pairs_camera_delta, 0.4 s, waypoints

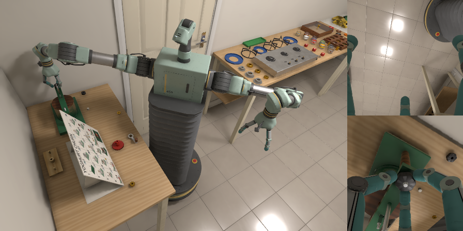R -739 -195 1373, -8 67 73, 88 -31 37, 30, tips 0 -22 147, 21 10 147, -20 11 147. L 414 96 1079, -8 68 73, -97 -22 10, 142, tips 0 82 147, 71 -41 147, -71 -41 147. Base. Camera 1113, 7 -68 -73

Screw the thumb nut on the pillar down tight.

R: position x=+0 y=+0 z=+0 grip=+7 thumb thumb_x=+0 thumb_y=-4 thumb_z=+0 index index_x=+3 index_y=+3 index_z=-1 middle middle_x=-3 middle_y=+2 middle_z=-1 | base forward=+0 left=+0 turn_left=+0.0
